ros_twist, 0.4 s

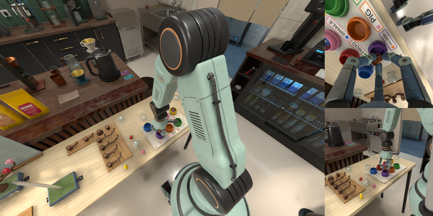R 332 -7 85, 0 0 -100, -43 90 -1, 17, tips 0 -15 147, 14 8 146, -15 9 146. Base. Camera 35 169 754, 52 -34 -78, -54 -84 0

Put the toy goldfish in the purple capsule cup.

twist: {linear: {x: 0.005, y: -0.004, z: -0.056}, angular: {x: 0.00, y: 0.00, z: 0.14}}
gripper: {position: 0.002}
thumb: {thumb_x: 0.000, thumb_y: 0.000, thumb_z: 0.000}
index: {index_x: 0.000, index_y: 0.000, index_z: 0.000}
middle: {middle_x: 0.000, middle_y: 0.000, middle_z: 0.000}
cmd_vel: {linear: {x: 0.000, y: 0.000}, angular: {z: 0.000}}
